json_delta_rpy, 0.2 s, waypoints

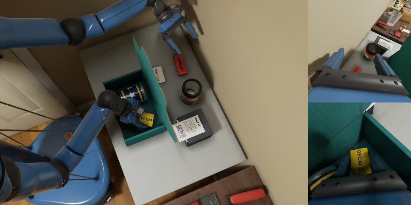R 502 -87 57, 50 -31 -81, -53 -85 0, 54. L 757 89 222, 33 -80 -50, -92 -38 0, 91. Base. Camera 400 -407 1301, 13 28 -95, 92 -40 0

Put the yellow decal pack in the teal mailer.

{"right": {"position": {"x": 0.0, "y": 0.0, "z": -18.0}, "rotation": {"roll": 0.2, "pitch": -0.1, "yaw": -0.2}, "grip": 0.55}, "left": {"position": {"x": 0.5, "y": -0.5, "z": 0.5}, "rotation": {"roll": 0.3, "pitch": -0.4, "yaw": 0.2}}}
